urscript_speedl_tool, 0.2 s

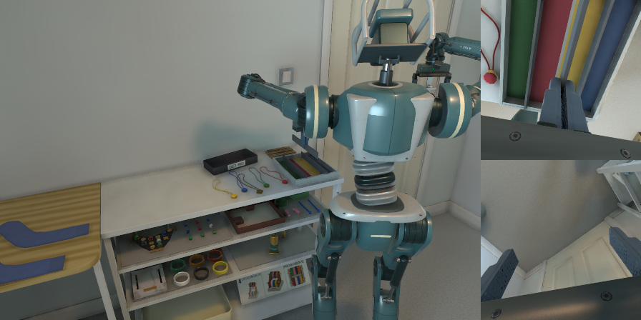R 765 403 1435, 0 100 0, -99 0 11, 110. L 273 640 1515, 0 100 0, 95 0 31, 3. Base. Camera 779, -2 42 91, 100 4 0

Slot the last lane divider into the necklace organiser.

speedl(in_tool([0.000, 0.000, 0.000, 0.00, 0.00, 0.00]), a=5) # right
rq_move(0) # right
speedl(in_tool([-0.002, 0.000, 0.077, -0.01, 0.06, -0.01]), a=5) # left
rq_move(254) # left
set_base([0.000, 0.000, 0.00])
